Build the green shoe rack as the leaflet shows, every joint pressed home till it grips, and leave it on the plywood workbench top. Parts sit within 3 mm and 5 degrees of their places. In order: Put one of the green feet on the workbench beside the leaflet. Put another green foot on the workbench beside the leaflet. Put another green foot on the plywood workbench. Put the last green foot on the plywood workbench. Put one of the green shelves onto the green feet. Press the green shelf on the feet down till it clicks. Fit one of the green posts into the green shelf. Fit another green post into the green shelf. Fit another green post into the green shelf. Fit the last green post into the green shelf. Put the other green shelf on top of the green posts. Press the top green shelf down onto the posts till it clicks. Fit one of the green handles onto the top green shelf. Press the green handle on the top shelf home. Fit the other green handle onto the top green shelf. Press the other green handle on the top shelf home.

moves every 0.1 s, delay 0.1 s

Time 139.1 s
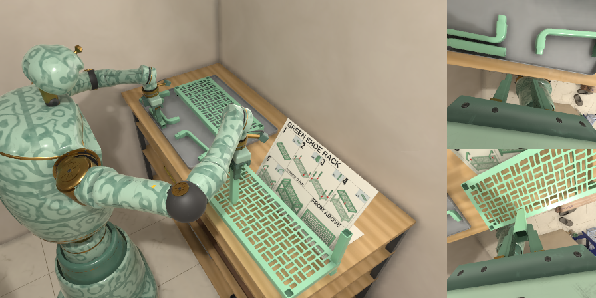C543 R508699433500600501542501409024e477650368 L423734552504600500548498412039e353694573

R525500448499497500500 L499499501
R525500448499497500500
R525502449499497500500
R525504449500497499500
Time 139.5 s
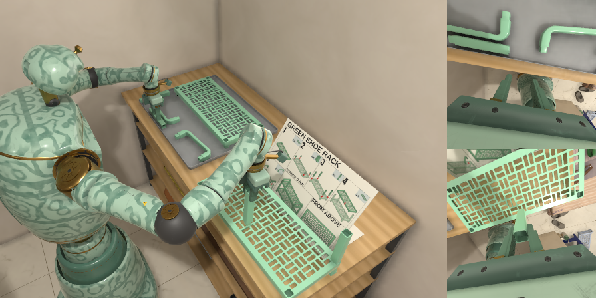C543 R519699411499600500546501411024e472655357 L422734553501600499548499412039e353693573

R526505449500498499500
R526506449499498500500
R525506449499497500500
R525507449499497499500
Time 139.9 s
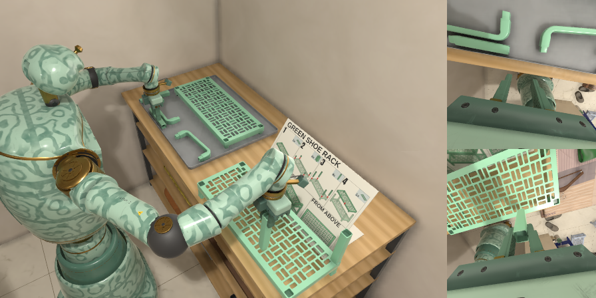C543 R530701389499600500549501413024e469658352 L422734553501600499548499413039e353693573

R525506450499497499500
R523506454
R519505462499498499500
R514503474
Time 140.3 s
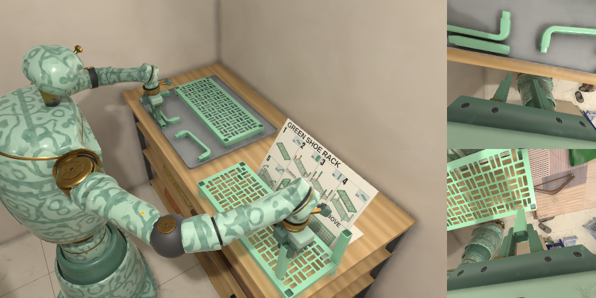C543 R540704368499600500553501415024e471659354 L422734553501600499548499413039e353693573

R508501485
R503500494
hold
hold
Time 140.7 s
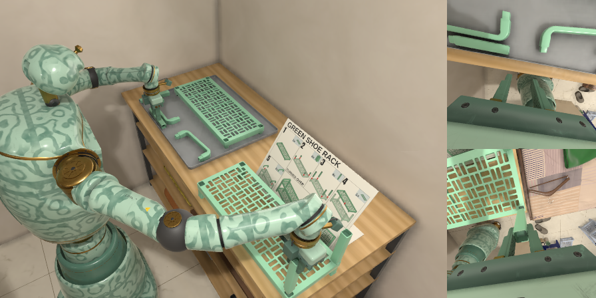C543 R544705361500600500554500416024e473660357 L422734554501600499548499413039e353693573

hold
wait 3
R500501500
R500503500
R500505500
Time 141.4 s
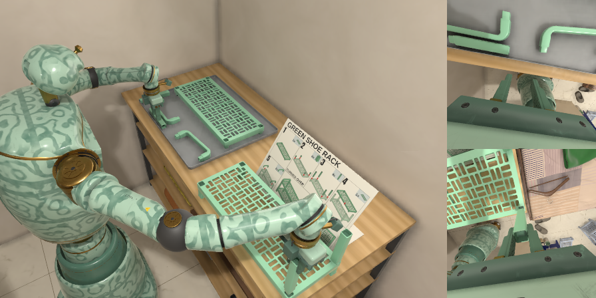C543 R544706361500600499554500416024e473660357 L422734554501600499548499413039e353693573

R501505500501500499500
R501505500
R500505500
R500505500
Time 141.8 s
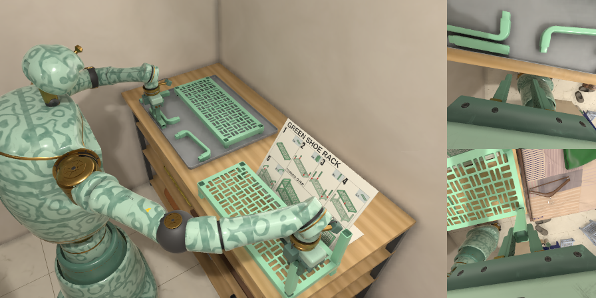C543 R545708361500600500554500416024e473661357 L422734553501600499548499412039e353693573

R500505500
R500505500
R500505500
R499505500
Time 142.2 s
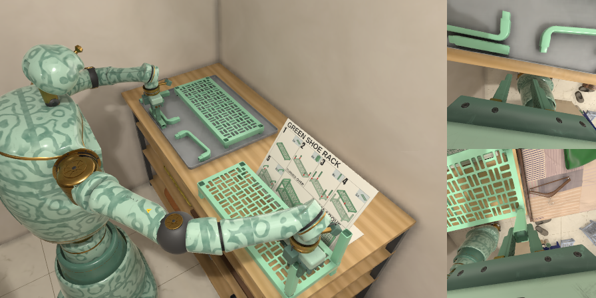C543 R545711361500600500554500416024e473662357 L422734553501600499548499413039e353693573

R499505500
R499505500
R500505500
R500504500
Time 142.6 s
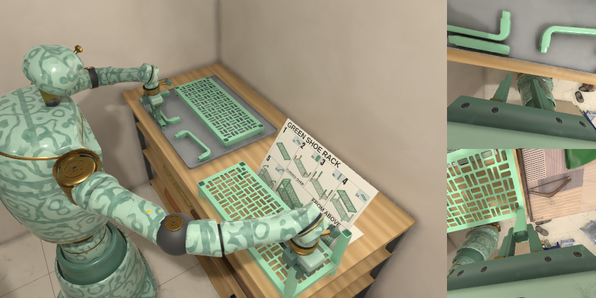C543 R545713361500600500554500416024e472662357 L422734553501600499548499413039e353693573

hold
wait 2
R499501500
R499504500
R499507500
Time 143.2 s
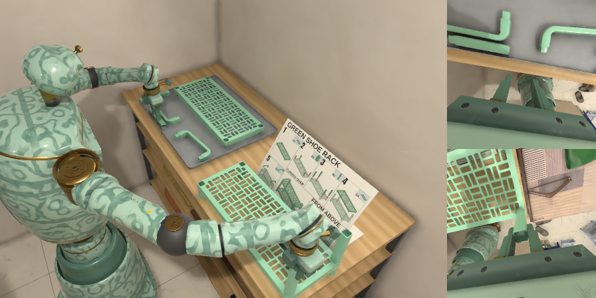C543 R545714361500600500554500416024e472663357 L422734554501600499548499413039e353693573

R500509500
R500511499
R501513499
hold
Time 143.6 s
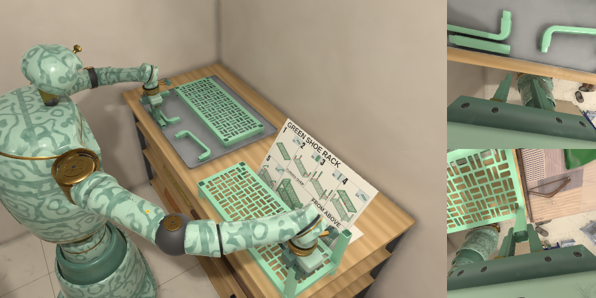C543 R545714361501600500554499416024e472663356 L422734554501600499548499412039e353693573

R501514500
hold
hold
R501503499501499500500
R501504500501498501500
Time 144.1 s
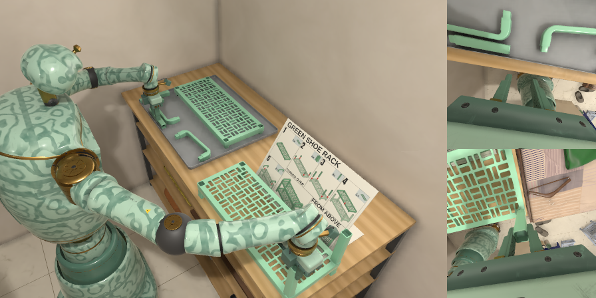C543 R545714361501600500554499416024e473663357 L422734554501600499548499412039e353693573

R500501501
R499498501
R499495499501499500500
R500494500
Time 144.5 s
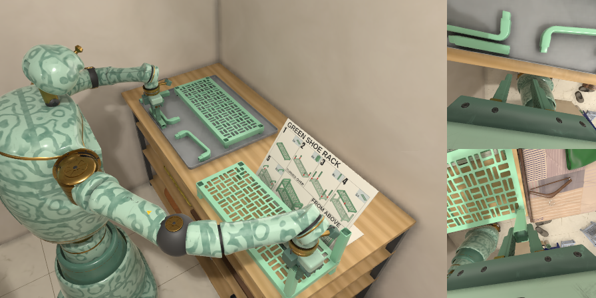C543 R545714361501600501555500416024e472663356 L422734554501600499548499413039e353693573

hold
R499498501
hold
hold
hold
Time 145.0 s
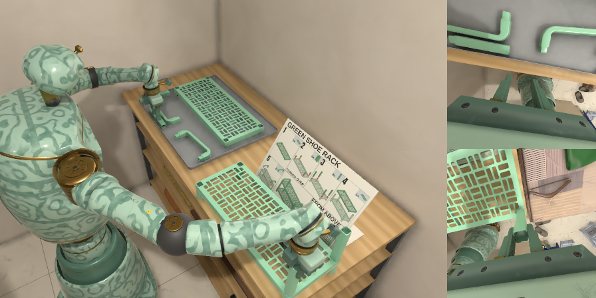C543 R545713361501600500555500417024e472663356 L422734554501600499548499413039e353693573

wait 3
R499501501501501500500
R499502501
R499503500501501500518
hold
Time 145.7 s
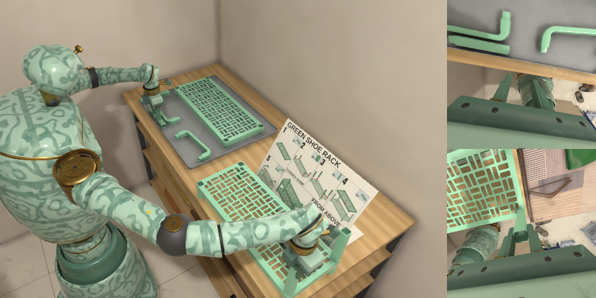C543 R545713361501600501554500416024e472663356 L422734553501600499548499412039e353693573

hold
hold
R500499500 L500500501
R500495500 L498501507
R499488500 L495503516500500501500
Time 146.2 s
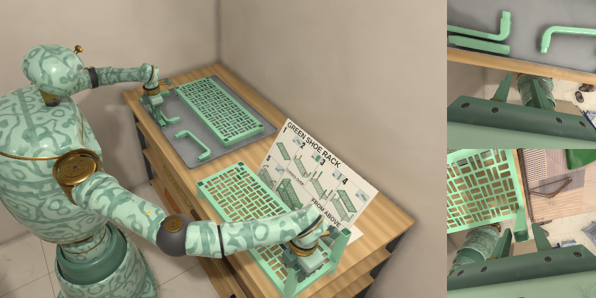C543 R545714361501600501554501416042e472663356 L422734554501600499548499412039e353693573

R499478500 L491507530501499501500
R498472502 L488509542
R495472508500499500500 L485511550502500501500
R489477516499498500500 L484512553503500501500e486505499
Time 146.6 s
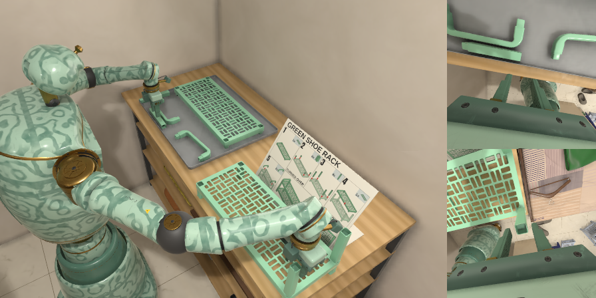C543 R545706361501600502554501416042e472660357 L419737566500600500549500413039e348693574

R482487528499498500500 L484512554503500501500
R475497538500497501500 L485512554503500501500
R470503545501496501500 L485512555503500501500
R469505547500496501500 L485512555503500501500
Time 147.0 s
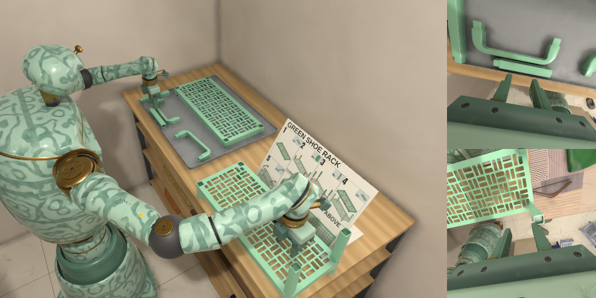C543 R538699373501600500557500418042e469659352 L413742589498600503549504413039e343695574

R468505548500496501500 L484512555503500501500
R468505548501496501500 L485512555503500501500
R469505548501496501500e502497503 L486511552503500501500
R469505548501496501500e506494508 L487510547503500501500
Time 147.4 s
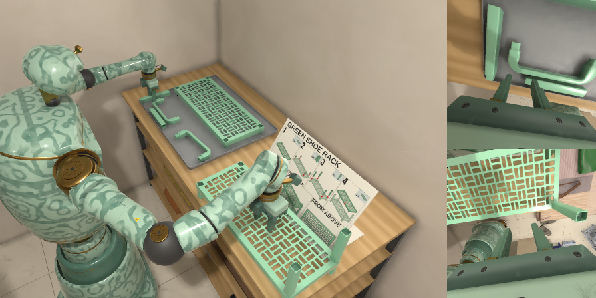C543 R525701393501600500562499421042e467660350 L406748612496600505549507413039e346696573

R469505549501496501500 L490507535503500501500
R469505548501496501500 L495504522
R468505548501496501500 L498501511
R468505548500496501500
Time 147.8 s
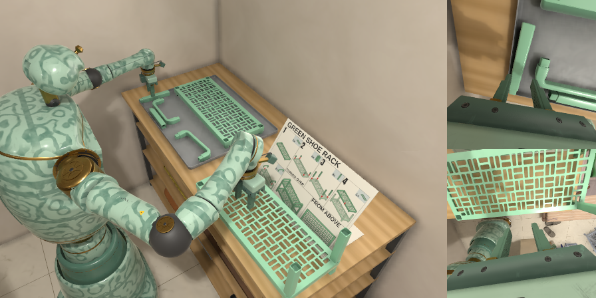C543 R512703413501600500566499425042e470658354 L402751628494600507549509413039e353694573

R469505548500496501500
R469504548501496501500
R471504545501496501500
R473504541501496501500
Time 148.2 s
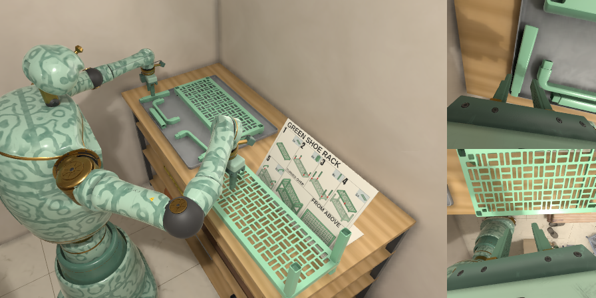C543 R499705434501600500570500429042e476656365 L402752629494599508548510413039e353694573

R480503531501497501500
R487502520
R493501509501499500500
hold
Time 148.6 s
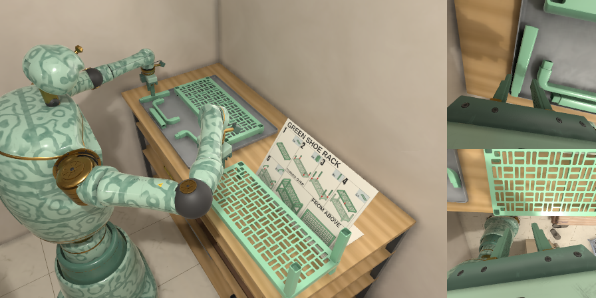C543 R490706448500600501573500432042e480654375 L402752629494599509549510413039e353694573

hold
R500500500500500500500
hold
hold
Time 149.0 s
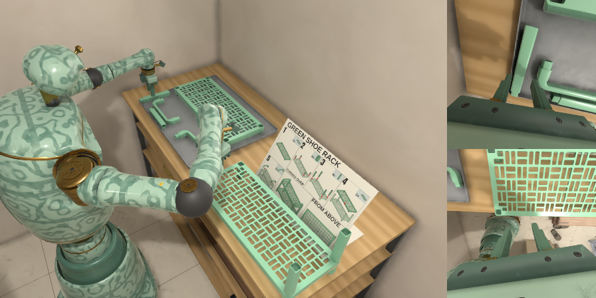C543 R490707448500600501574500432042e481655376 L402752629494599509549510413039e353694573

hold
L500501501
L501504502501500500500
L501507503
L501510504502500500500
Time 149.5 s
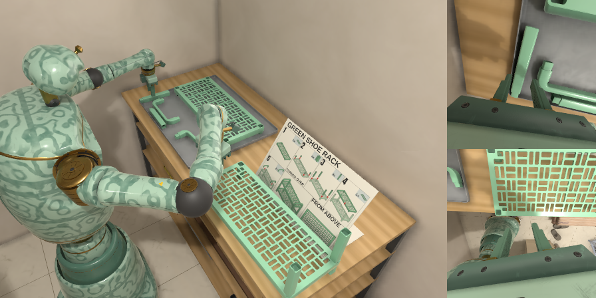C543 R490707448500600501574500432042e481655376 L402753629494599509549511413039e354694573

L500511504
L500511502
L500508501
L500506501
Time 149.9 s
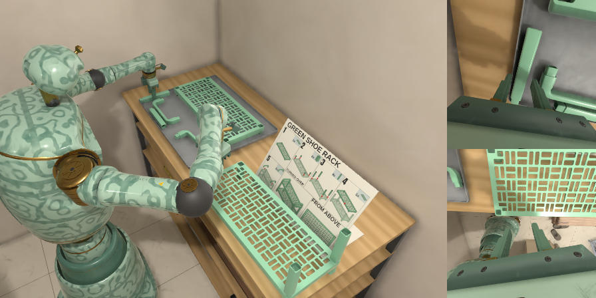C543 R490707448500600501574500432042e481655376 L402757631494599511549512413039e356695572

hold
hold
hold
L499499499500500500460
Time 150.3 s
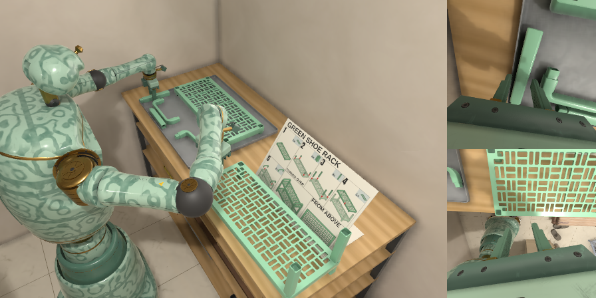C543 R490707448500600501574500432042e481655376 L402759631494599511549512413039e357696572

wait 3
L500500500
hold
hold
R497498507500502500500 L500497499
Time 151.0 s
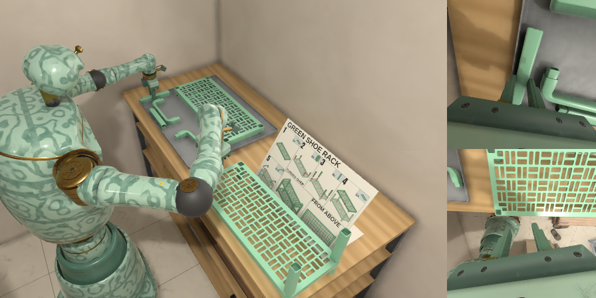C543 R490707448500600501574500432042e481655376 L402759631494599511549512413024e357696572

R494496516500504500500 L500493499
R489494530500507500500 L500486499
R485492541500510500500 L500480498
R483490548500512500500 L501475496501500500500
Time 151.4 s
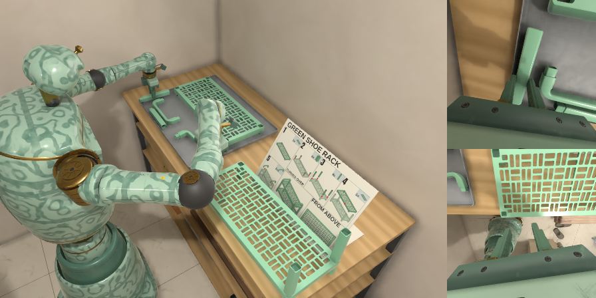C543 R487705455500600501570501428042e482652383 L403756630494599511548512413024e356695572

R482489551500512500500 L504472491503500501500
R481490553500513500500 L509474481508499502500
R482490553500513500500 L514481471513499503500
R481490553501513500500 L518488462517499504500
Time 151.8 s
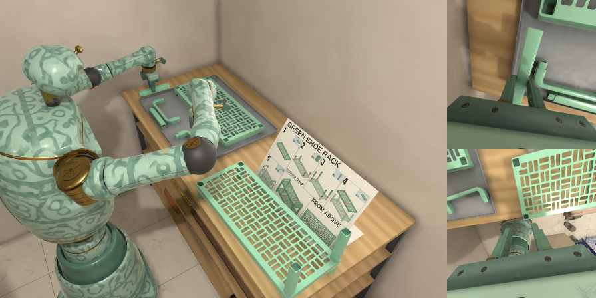C543 R480701477500600500555500417042e482645405 L405745626493598517549518415024e350694574

R481490553501513500500 L522492456520499503500
R483490550501512499500 L525494453521500500500
R484491545501511499500 L526495452520502497500
R488493534501508500500 L526494452520504493500
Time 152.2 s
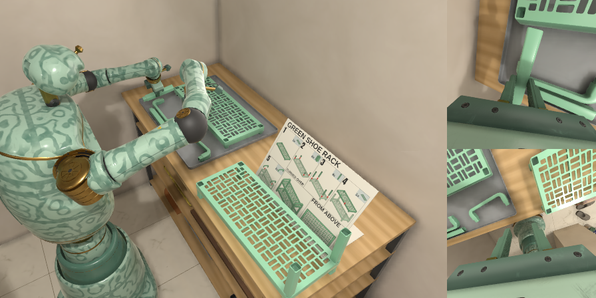C543 R472697500500600499538500408042e475641427 L414741609490589544549543424024e348698572

R492495522501505500500 L527494451519506491500
R497497510501503500500 L529493450517507489500
L530493450515508486500
R500500500 L529493450514510484500
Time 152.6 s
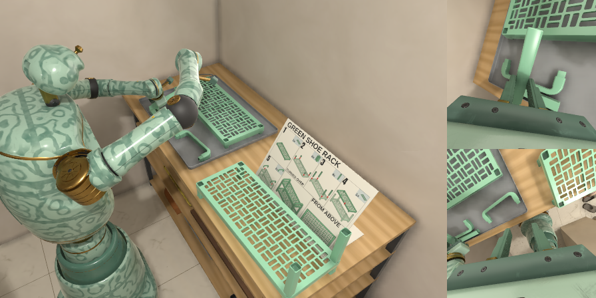C543 R468695510500600500530500405042e469640438 L425738588505574567550557434024e352705568

L529494449512512482500
L530493448509513480500e510510489
L530493448506514479500e511506492
L530493447504516478500e511504493
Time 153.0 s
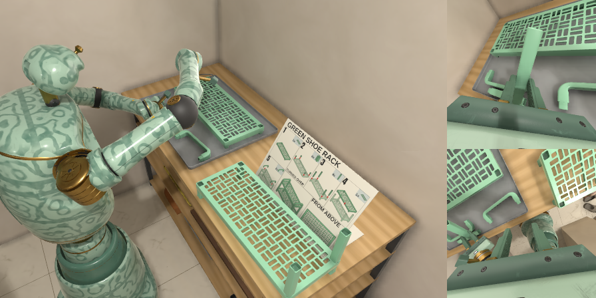C543 R468695510500600500530500405042e469640438 L438735566534556576555554436024e357712562

L530494446502517477500e512504494
L530492446500517476500e514501494
L530492445497518476500e515500494
L529492445495519476500e516499494
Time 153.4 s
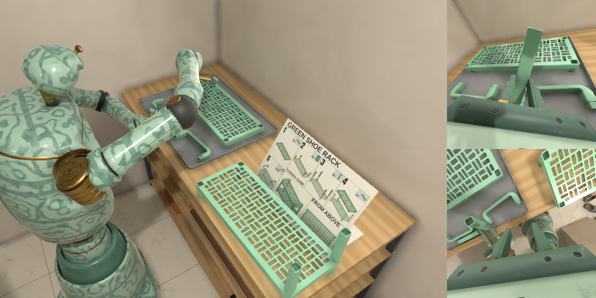C543 R468695510500600500530500405042e469640438 L451731543566536566555537425024e363714559

L528492445494519476500e517500493
L527493447492518477500e518500491
L524493452492517479500e518500490
L517495464494514485500
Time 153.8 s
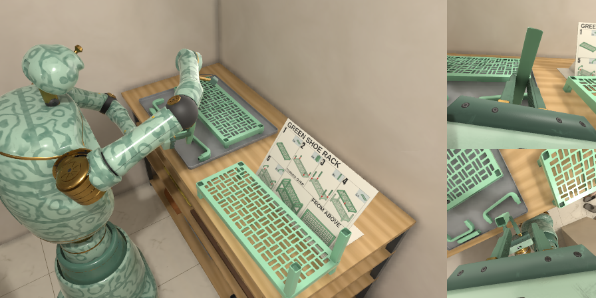C543 R468695510500600500530500405042e469640438 L463728520589513543542512410024e371715555

L511497477496509491500
L506498489498505495500
hold
hold
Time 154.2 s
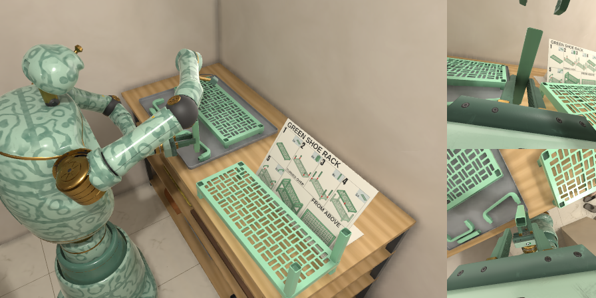C543 R468695510500600500530500405042e469640438 L468726508596500530530500404024e375715552

hold
hold
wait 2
R500502499
R501504499500501500500
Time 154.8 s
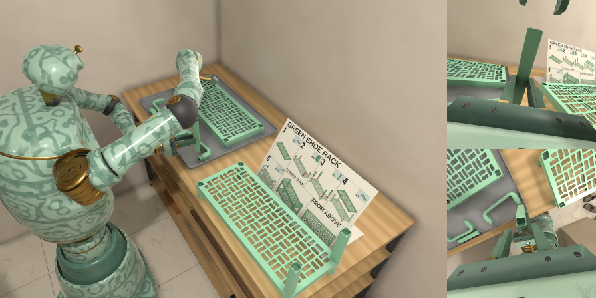C543 R468695510500600500530500405042e469640438 L468726508596500529529500404024e375715552

R502508500500502500500
R503511500500503500500
R503513500
R503513500500502500500
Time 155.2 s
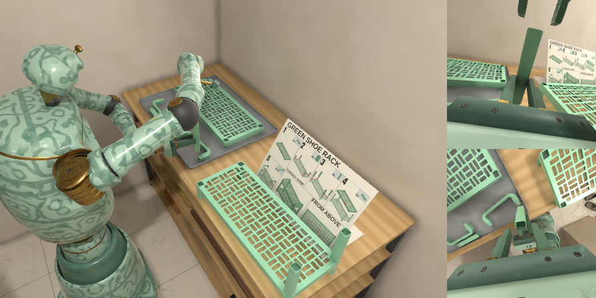C543 R470699510500600500527500404042e470641438 L468726509596500529529500404024e375715552

R501513500
R500514500
R499514499
R499513499
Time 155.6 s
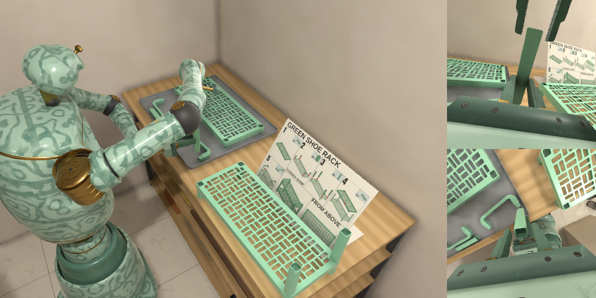C543 R470706510499600500526500403042e471645438 L468726509596500529529500404024e375715552

R500510500
R500506500
R499503500
hold
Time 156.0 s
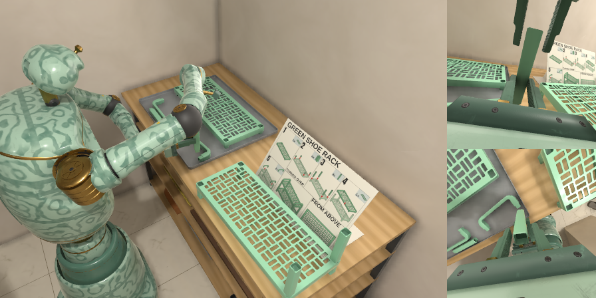C543 R470710510500600500526500403042e471647438 L468726509596500529529500404024e375715552

hold
R500499500500500500460
R500499500500500500460
R500500499501500500463
